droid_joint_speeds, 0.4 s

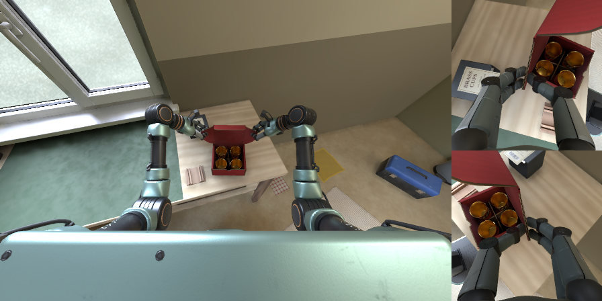R joints 19 4 99 37 -94 35, 576 -128 183, 32 54 -78, 89 -44 6, 0, tips 0 -8 145, 12 5 146, -12 8 147. L joints 19 -2 99 31 -95 34, 578 103 183, 32 -54 -78, -90 -44 -6, 0, tips 0 7 145, 12 -6 147, -12 -9 147. Torso joints 749. Base. Head 0 57. Camera 131 6 737, 53 0 -85, 0 -100 0

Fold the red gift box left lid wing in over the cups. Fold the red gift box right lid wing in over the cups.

[-0.15, -0.09, 0.20, -0.16, 0.06, 0.58, 1.00, 0.000, 0.000, 0.000, 0.000, 0.000, 0.000, 0.000, 0.000, 0.000, -0.15, -0.11, 0.19, -0.17, 0.06, 0.55, 1.00, 0.000, 0.000, 0.000, 0.000, 0.000, 0.000, 0.000, 0.000, 0.000, 0.000, 0.000, 0.000, 0.000, 0.00, 0.00]
